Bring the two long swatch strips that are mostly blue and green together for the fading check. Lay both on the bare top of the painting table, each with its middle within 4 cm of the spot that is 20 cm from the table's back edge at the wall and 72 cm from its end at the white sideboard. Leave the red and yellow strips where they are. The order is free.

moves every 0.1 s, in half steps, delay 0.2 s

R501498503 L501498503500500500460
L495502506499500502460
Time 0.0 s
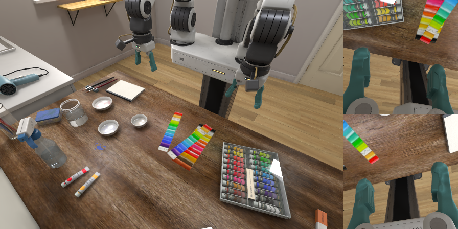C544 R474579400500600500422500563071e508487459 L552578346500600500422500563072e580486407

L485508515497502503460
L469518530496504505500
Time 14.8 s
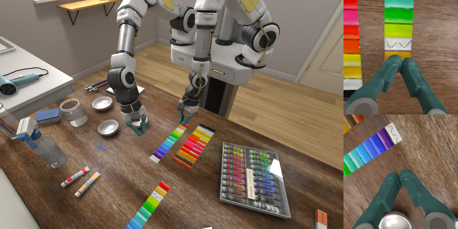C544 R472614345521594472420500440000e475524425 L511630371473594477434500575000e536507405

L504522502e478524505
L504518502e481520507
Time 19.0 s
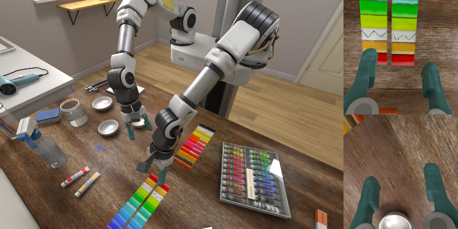C544 R472615345521594472420500440071e475523425 L486622312473593476434500575072e552527361

L552448517
L540464514
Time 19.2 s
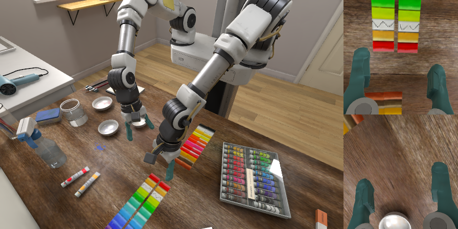C544 R472614345521594472420500440071e475523425 L490617313473593476434500575072e554523362

L526478510
L515488507
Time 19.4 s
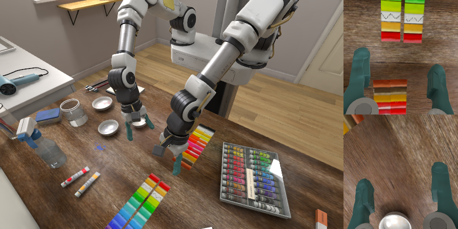C544 R472614345521594472420500440071e475523425 L495613315473593476434500575072e558517364

hold
hold
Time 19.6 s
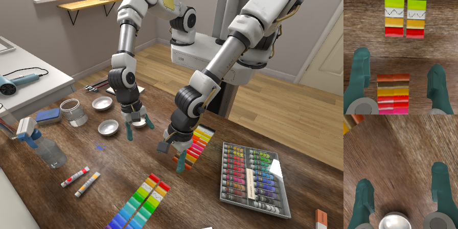C544 R472614345521594472420500440071e475523425 L497611316473593476434500575072e561514365

L501498503
hold
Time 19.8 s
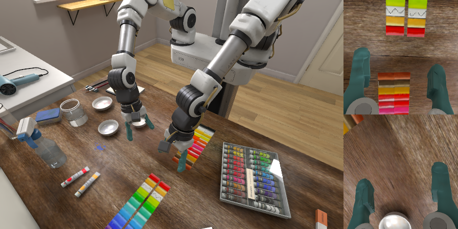C544 R472615345521594472420500440071e475523425 L498611316473593477434500575072e561513365

hold
hold
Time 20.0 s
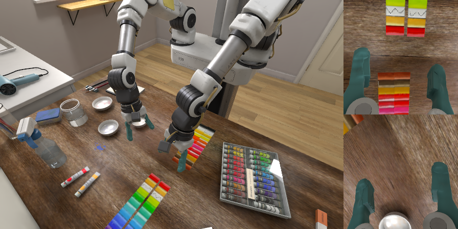C544 R472615345521594472420500440071e475523425 L498611316473594477434500575072e561513365

hold
hold
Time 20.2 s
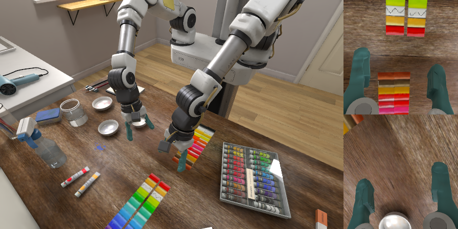C544 R472614345521594472420500440071e475523425 L498611316473594477434500575072e561513365

hold
hold
